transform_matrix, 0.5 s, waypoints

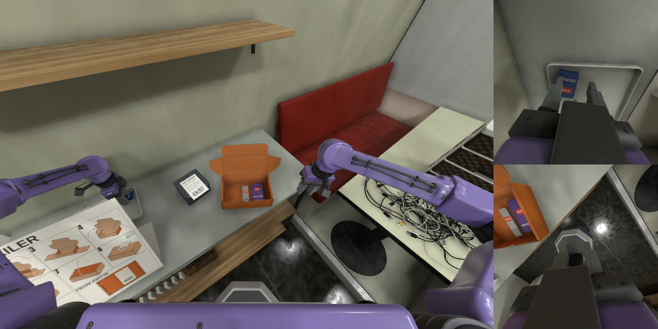R 462 -221 139, 2 14 -99, 1 -99 -14, 32. L 490 543 31, 1 0 -100, -90 -43 -1, 47. Base. Camera 127 1 683, 65 0 -76, 0 -100 0
right matrix: 1.000 0.006 0.024 0.462 0.003 -0.990 0.138 -0.221 0.025 -0.138 -0.990 0.139; gripper: 0.032
left matrix: 0.434 -0.901 0.005 0.490 -0.901 -0.434 0.001 0.543 0.001 -0.005 -1.000 0.031; gripper: 0.047
base: 0.000 0.000 0.000

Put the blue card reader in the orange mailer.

right matrix: 1.000 0.006 0.024 0.463 0.003 -0.990 0.138 -0.221 0.025 -0.138 -0.990 0.139
left matrix: 0.441 -0.897 -0.005 0.491 -0.897 -0.441 0.001 0.543 -0.003 0.004 -1.000 0.026
